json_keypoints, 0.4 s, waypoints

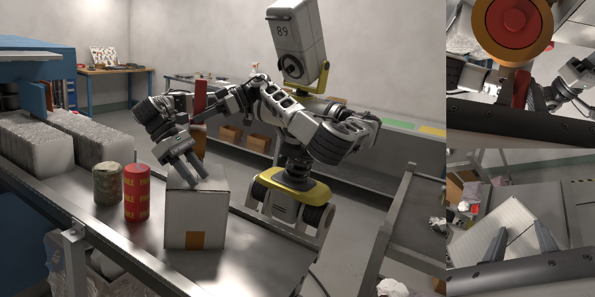R 516 -10 190, -21 71 -67, 96 28 0, 46. L 388 -148 291, 65 -57 -50, 69 72 7, 22. Base. Camera 1035 467 541, -74 -58 -36, -64 76 10
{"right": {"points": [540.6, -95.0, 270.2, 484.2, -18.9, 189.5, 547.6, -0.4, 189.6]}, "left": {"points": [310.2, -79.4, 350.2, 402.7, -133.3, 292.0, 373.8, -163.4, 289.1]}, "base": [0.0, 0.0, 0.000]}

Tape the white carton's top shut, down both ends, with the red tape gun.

{"right": {"points": [541.9, -94.9, 264.7, 485.6, -19.9, 182.9, 549.0, -1.5, 182.8]}, "left": {"points": [318.7, -69.9, 396.3, 404.2, -130.8, 337.4, 390.4, -145.3, 335.8]}}
